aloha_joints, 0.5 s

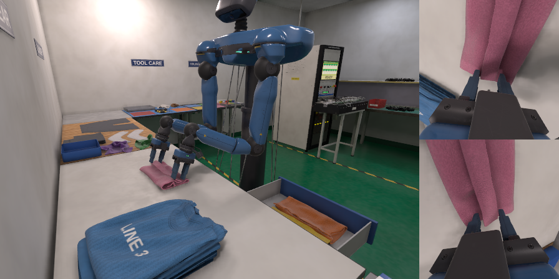R joints -1 -8 121 0 -91 -90, 456 -208 819, 37 0 -93, 93 2 37, 42. L joints -32 0 113 -12 -94 -60, 454 37 821, 37 0 -93, -93 -2 -37, 42. Torso joints 637. Base. Camera 898 840 1278, -59 -75 -29, -78 62 -1
[-0.553, -0.006, 1.980, -0.202, -1.643, -1.046, 0.45, -0.023, -0.139, 2.110, -0.004, -1.589, -1.571, 0.45, 0.637, 0.000, 0.000, 0.000]

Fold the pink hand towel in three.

[-0.521, 0.055, 1.966, -0.145, -1.772, -1.077, 0.51, -0.027, -0.068, 2.098, -0.009, -1.746, -1.570, 0.51, 0.637, 0.000, 0.000, 0.000]
